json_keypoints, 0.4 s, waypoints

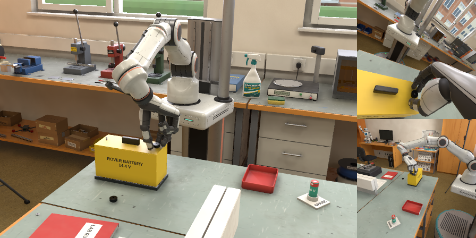R 603 215 157, 0 -1 -100, -98 18 0, 28, tips 21 42 177, 34 91 178, 9 91 178, -14 57 94, -30 55 84. Base. Camera 1651 927 686, -81 -48 -33, -52 85 2
{"arm": {"points": [603.7, 216.6, 276.6, 627.0, 210.8, 156.5, 579.4, 219.5, 156.6], "thumb": [21.4, 41.5, 176.8], "index": [33.7, 91.2, 177.8], "middle": [9.1, 91.2, 178.1], "ring": [-13.8, 57.2, 94.1], "little": [-30.4, 55.4, 84.4]}, "base": [0.0, 0.0, 0.000]}

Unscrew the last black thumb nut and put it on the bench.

{"arm": {"points": [604.3, 216.0, 276.9, 624.6, 212.2, 156.9, 584.1, 219.6, 156.9], "thumb": [21.4, 47.5, 176.8], "index": [33.6, 87.2, 177.8], "middle": [9.1, 86.2, 178.1], "little": [-30.2, 55.5, 84.5]}, "base": [0.0, -0.1, 0.000]}
